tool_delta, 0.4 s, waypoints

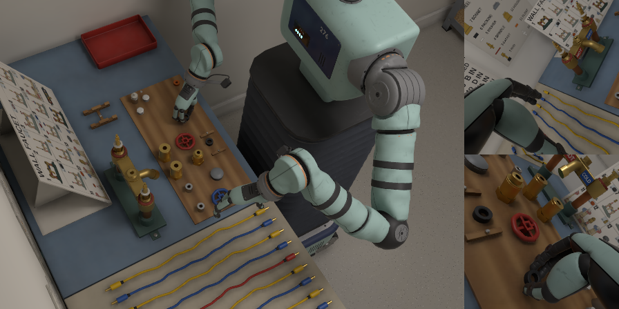R -3 1445 982, 0 100 0, -64 0 -77, 15, tips 12 21 105, 20 49 105, 5 49 105. L 129 1213 583, 0 100 0, 98 0 17, 81, tips 13 10 103, 18 -89 104, 3 -90 105. Base. Camera 1458, 8 86 51, 100 -9 0

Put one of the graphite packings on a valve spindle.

R500514470499500501485t501516496i499494498m500494497 L500499500500500501500 B500500500
